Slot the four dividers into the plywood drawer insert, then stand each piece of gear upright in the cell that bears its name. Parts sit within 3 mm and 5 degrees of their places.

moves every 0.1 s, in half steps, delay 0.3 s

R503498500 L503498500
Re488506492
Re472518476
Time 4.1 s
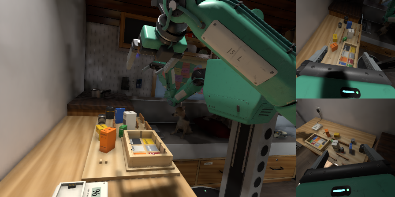C509 R500499518440551438424489564110e561550591 L500498375471559575593499537110e590519316

Re461526465
Re456526459
R503498497e454524457
Re453522456
Re453520453
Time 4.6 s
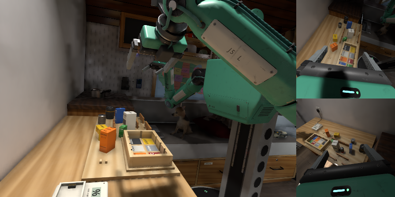C509 R500499518440551438424489564110e556554587 L500498375471559575593498537110e590519316

Re452518451
Re451516447
Re453514446
Re458510449
hold
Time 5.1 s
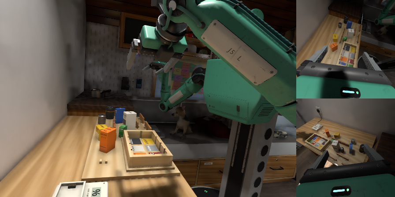C509 R500499518440551438424489565110e543560574 L500498375471559575593498537110e590519316

hold
hold
R490506490505508496500e511490522
R474514478508518491500e523474553
R463520471513524487500e529446580
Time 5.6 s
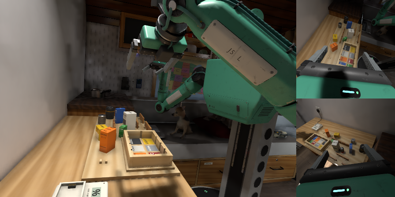C509 R500499518440551438424489565110e535562564 L500498375471559575593498537110e590519316

R458522467513528484500e525414596
R454524463512530483500e510390590
R455524462512530483500e488378567
R458522465510528484500e474380544
R464520465509526485500e467382530
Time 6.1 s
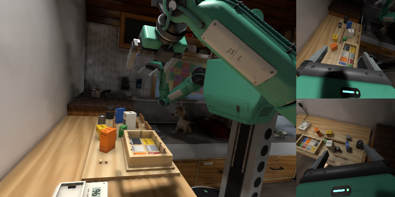C509 R491504511436563456437490577110e540550580 L500498375471559575593498537110e590519316

R470518470505524488500e471388519
R478512479504520489500e475414508
R482510484502516490500e466454484
R482510484501514492500e455504464
R477516478502518490460e436534438
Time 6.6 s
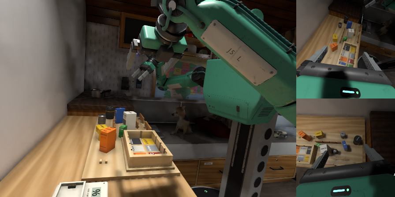C509 R480511502438576478457491590110e534518592 L500498375471559575593498537110e590519316

R469522469504526486460e424532423
R465524461503530485460e427514420
R467524457502532483460e435500427
R471524459502534483466e444492435 L504498499
R471524459501534486500e451486437
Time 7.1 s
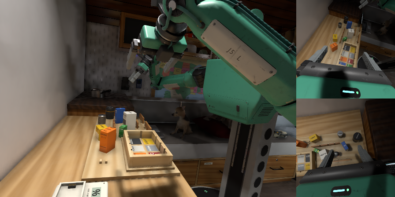C509 R472516496444583492475492597063e520517581 L500498375471559575593498537110e590519316

R473526458498534488500e459484443
R476528458497534490500e464480447
R477528459498534491500e468476451
R481526458496534493500e472478453
R484526459496534495500e475482453
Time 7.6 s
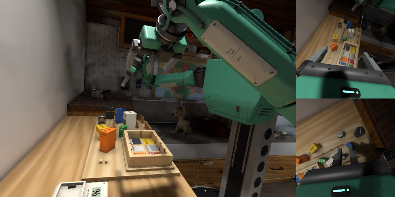C509 R463524485457590509507494600021e505514563 L500498375471559575593498537110e590519316

R487526459496536498500e476484452
R491526461498536501500e478488451
R494526461500534503500e479490450
R497526461498534504500e482488453
R501526463499536506500e482482450
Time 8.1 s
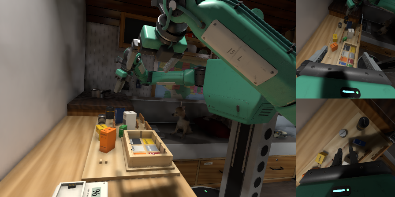C509 R458532473466592519539495592021e497508551 L500498375471559575593498537110e590519316

R503526466502536506500e484484449
R507524468504534507500e485484447
R509524470505534509500e487486446
R511524470508534509500e488486445
R514524470509532508500e489476439
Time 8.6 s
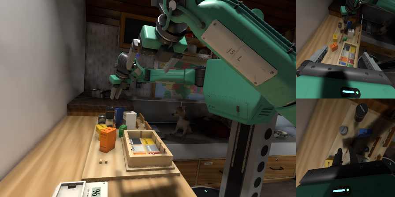C509 R457540463471590531568497573021e492504537 L500498375471559575593498537110e590519316

R516524472509532508500e490472438
R516522472509532508500e492474437
R518522472512532508500e495472431 Le498498501
R519520476512530508500e498476432
R516518482509526505500e500482440
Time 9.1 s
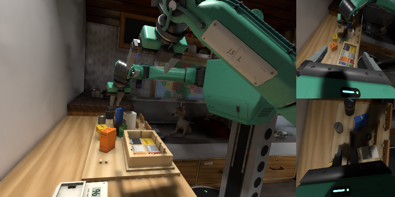C509 R460547455476585547588498548021e489498523 L500498374471559575593498537110e590519316

R510510487507518502500e502488455
R506502495
R504500502500502500500
hold
R501500502
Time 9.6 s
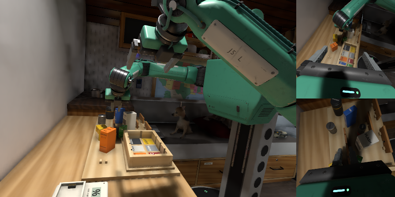C509 R463552449484578560596499526021e489492507 L500498374471559575593498537110e590519316

hold
hold
R503498500
R504498502
hold
hold
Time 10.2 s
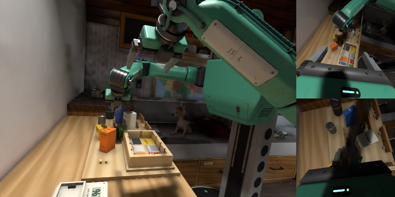C509 R463552449484579560597499526021e489492507 L500498374471559575593498537110e590519316

hold
R498530507500498500500e501496494
R495562512e501490489
R494578515e502486480
R497582515e502496480
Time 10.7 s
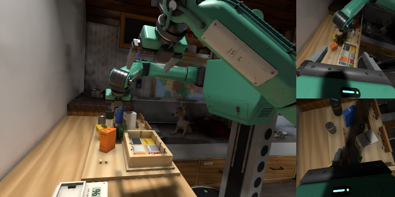C509 R464553449484579560597499526021e489492507 L500498374471559575593498537110e590519316

R499572514
R499556511
R501530507
R503508503
hold
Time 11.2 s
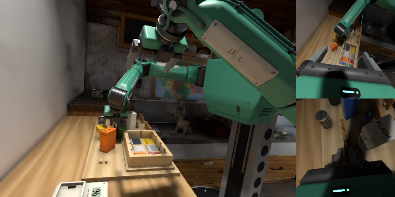C509 R462574453484578560596499527021e489491504 L500498374471559575593498537110e590519316

R501498502500500500478
hold
hold
hold
hold
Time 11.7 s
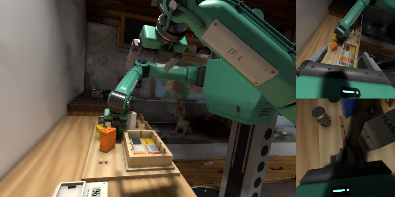C509 R462577454484578560596499527008e489494504 L500498374471559575593498537110e590519316

hold
hold
hold
R501496502
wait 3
R501466502
R501432502498498501500
R507418496498488501500
R511422491500476500500
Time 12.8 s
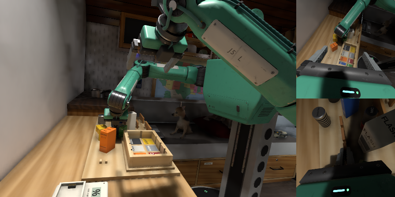C509 R462576454484578560596499527008e489494504 L500498374471559575593498537110e590519316

R511446485502468499500
R513472484502466499500
R512488483500464500500
R513490481498462501500
R514492483500462500500
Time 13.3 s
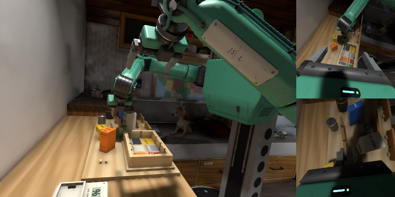C509 R464558452475579556591499542008e490483508 L500498374471559575593499537110e590519316

R514492483500462500500e503484500
R516492482500462500500
R516492482500462500500
R515492480498462501500
R515492480498462501500
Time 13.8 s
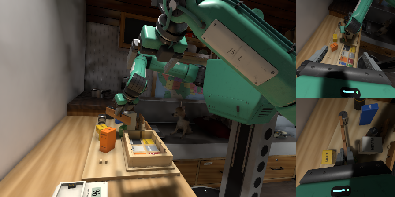C509 R467556447457579544570499571008e490478510 L500498374471559575593498537110e590519316

R516492482500464500500
R518492480500464500500
R518492480500462500500e503488510
R518492480500462500500
R518492480500462500500
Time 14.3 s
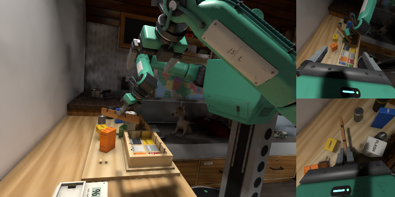C509 R471554441444579525540500592008e491475513 L500498374471559575593498537110e590519316

R518492480500462500500
R519492479500462500500
R519492479498462501500e502494519
R519492482498462501500e504492520
R520492481500464500500
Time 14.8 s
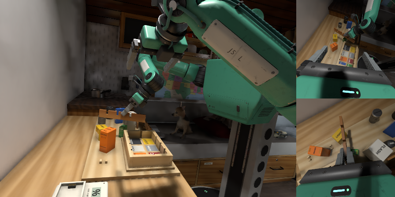C509 R475553435439579503505499600008e492473517 L500498374471559575593498537110e590519316

R522492479500464500500
R520492481499462498500
R520492481499462498500
R522492479500462500500e504496517
R522494479500462500500e504494515
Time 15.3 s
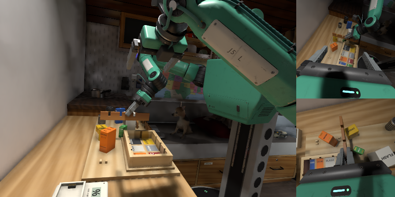C509 R481551429441579481469500595008e493471523 L500498374471559575593498537110e590519316

R523496481500462500500e503498516
R523500481500462500500e501502514
R522502482500462500500e502502512
R523504484500462500500e502502509
R524504482498462501500e502498506
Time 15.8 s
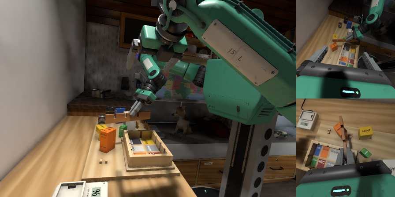C509 R486550423453579461437500577008e494470528 L500498374471559575593498537110e590519316

R524508482498462501500
R524510482500464500500
R524512482499464498500
R524512482500462500500
R524512485500462500500
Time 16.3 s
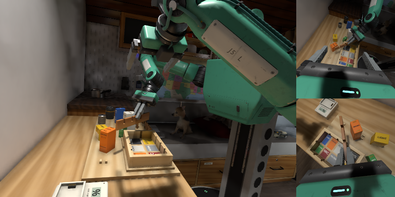C509 R492552418470579447413500549008e494470531 L500498374471559575593498537110e590519316

R526510484500462500500e497502487
R526512484500462500500e494508484
R524512485500462500500e493518485
R525514487500462500500e489536493
R525516487500462500500e488546492
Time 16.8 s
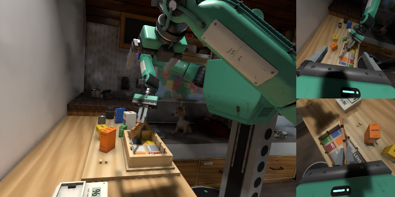C509 R499555413491579439401500516008e494470529 L500498374471559575593498537110e590519316

R522518489500468500500
R518520493498476501500
R510512497498486501500
hold
hold
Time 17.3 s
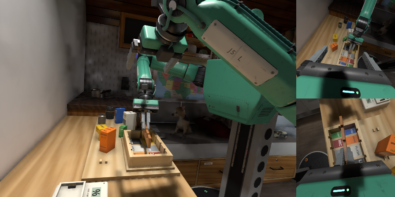C509 R505560409512579440402501481008e492478527 L500498374471559575593498537110e590519316

hold
R503506503501500502500
R503514503
R504516502503500500500
R503514500
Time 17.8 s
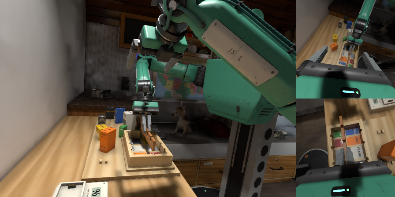C509 R506562408516579441403501475008e491481526 L500498374471559575593498537110e590519316

R501508502
hold
hold
R501518502497500500500
R503536503
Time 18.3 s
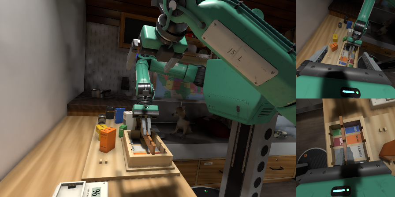C509 R506565409516580442403501475008e491482525 L500498374471559575593498537110e590519316

R501538504
R503532503
R503518503
hold
hold
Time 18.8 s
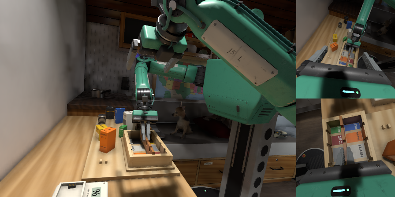C509 R506572409516579441403501475008e490486524 L500498374471559575593498537110e590519316

R501500502500500500510
R501500502500500500507
hold
hold
R503482503e501490502
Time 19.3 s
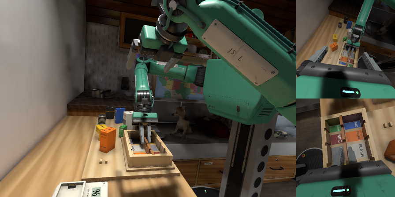C509 R506574409516579441403501475018e490487524 L500498374471559575593498537110e590519316

R503454503e503478510
R499436521e508474535
R491432552e515476563
R485438577
R483448589501498502500
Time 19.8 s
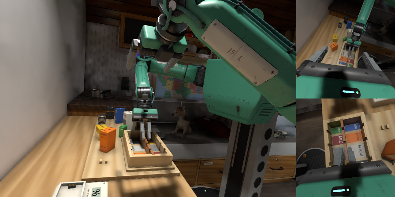C509 R506568410516579441403501475015e490484525 L500498374471559575593498537110e590519316

R479458595
R479460595503500500500
R479466597503500500520
R480478602e552512592
R479486603502500499500
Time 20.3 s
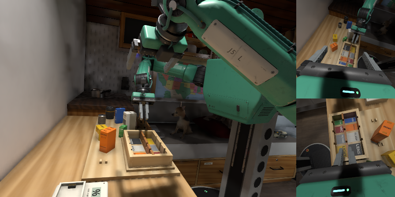C509 R501553432515580441403500475015e498480550 L500498375471559575593498537110e591519316

R479490603503500500500
R479494603503500500500
R480498602504500499500
R479500603
R477502604503500500500
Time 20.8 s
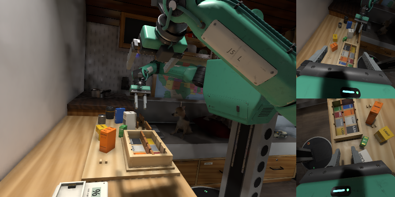C509 R495548460515580442403500475035e514485576 L500498375471559575593498537110e590519316

R479504603
R480504602503500500500
R481510591
R484520572503498500500
R490520544
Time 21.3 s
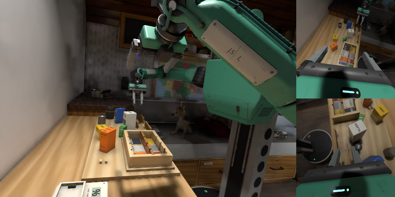C509 R489549488515581444403501475035e532494594 L500498375471559575593498537110e590519316

R497510518503500500500
hold
hold
hold
hold
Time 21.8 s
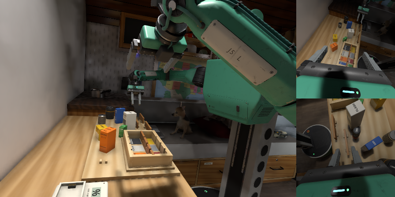C509 R486553502516582445403501474035e541498599 L500498375471559575593498537110e590519316

hold
R503496497
hold
R503496497
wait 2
R502530493498500501500
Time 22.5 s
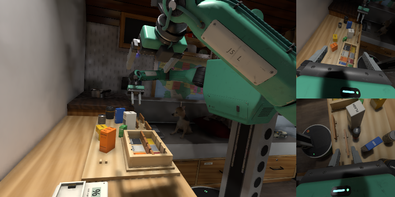C509 R486552502516582445403501474035e541498599 L500498375471559575593498537110e590519316

R504562489
R504580486
R506582485
R505572488
R505554491
R503528495
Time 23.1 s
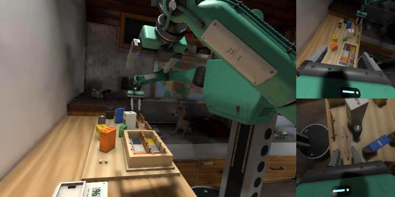C509 R486564500515582445403501474035e539498598 L500498375471559575593498537110e590519316

hold
hold
R503496500501502502465
hold
R503498500500500500500
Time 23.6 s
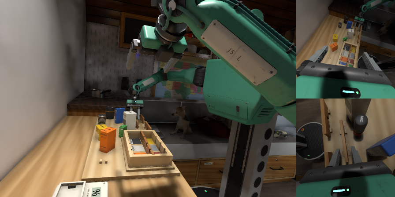C509 R487577498515582445403501474035e534498595 L500498375471559575593498537110e590519316

hold
hold
hold
R503468497
R505436493500502500500
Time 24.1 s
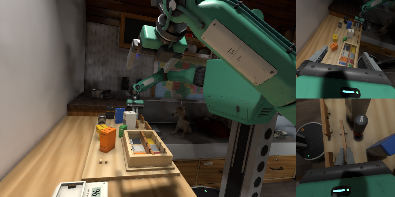C509 R487576498515582445403501475008e535498595 L500498375471559575593498537110e590519316

R506414485500508500500
R509402477498512501500
R511398470500516500500
R512404464500520500500
R515428452499526498500
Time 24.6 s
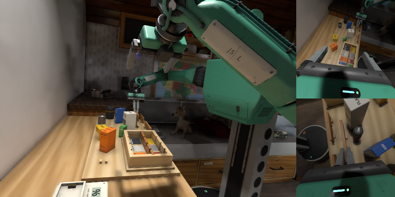C509 R487562496512582444402500479008e537498597 L500498375471559575593498537110e590519316

R517454439497532500500
R519476432498534501500e468480480 Le498500501
R521492434500536500500
R519496435500536500500
R519502435500536500500
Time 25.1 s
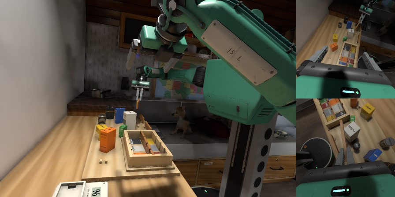C509 R491543483498582443400500503008e537496597 L500498375471559575593498537110e590519316

R519504435498536501500
R520508437497536500500e438472440
R522512438499536498500e432470427
R522516438500536500500
R519516438500536500500
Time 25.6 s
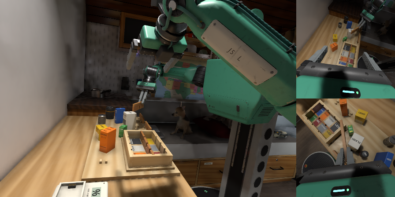C509 R495544465479582447407500536008e524490587 L500498375471559575593498537110e590519316

R520516437500536500500
R522516438500538500500e430490384
R522516438499538498500e439494379
R520516439499536498500e451500374
R521518441500536500500e459506371
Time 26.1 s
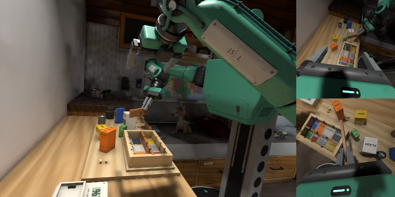C509 R500549448463582458424499565008e504484563 L500498375471559575593498537110e590519316

R523516440500536500500e467510369
R524516441500536500500e477514371
R523518443500536500500e486518376
R521522444500534500500e494522386
R518532456498526501500e500526409
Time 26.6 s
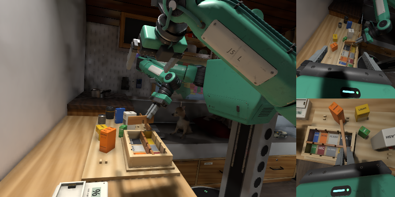C509 R505554431451583473452500587008e491484528 L500498374471559575593498537110e590519316

R513538471498518501500e503534438
R505524488e503522469
Re501506494
R503498503
hold
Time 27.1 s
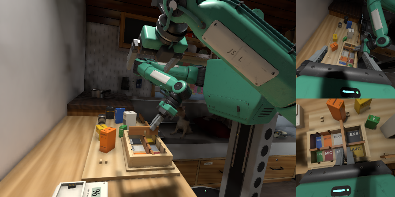C509 R510562419445582486475499597008e489491501 L500498374471559575593498537110e590519316

hold
hold
R500498503500502500500
R498498504
hold
hold
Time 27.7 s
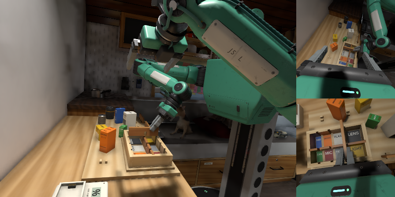C509 R510562419445582486475500597008e489492500 L500498374471559575593498537110e590519316

hold
R503504503
R501508504
R500512503
R500512503
R501506502
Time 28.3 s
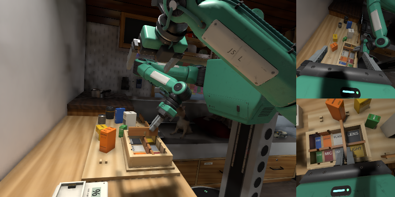C509 R509563419445582486475500597008e489492500 L500498374471559575593498537110e590519316

hold
hold
R501510502
R503522503502498499500
R503522503
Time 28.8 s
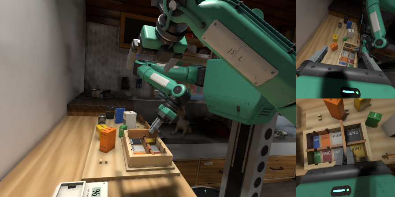C509 R509565419445582486475500597008e489494500 L500498374471559575593498537110e590519316

R503516503500500500500
R503508503
R501502502
hold
hold
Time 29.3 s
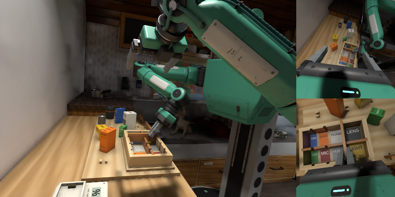C509 R509570419445583486475499597008e489497500 L500498374471559575593498537110e590519316

R501508502
R501516502
R501516502
R501512502498500501500
hold
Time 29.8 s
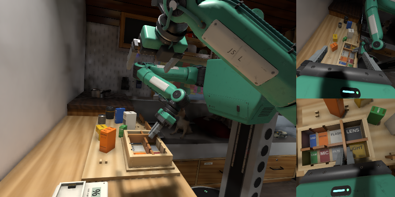C509 R509571419445583487475499597008e489498500 L500498374471559575593498537110e590519316

hold
hold
R501502502500500500510
R501502502500500500507
hold
hold
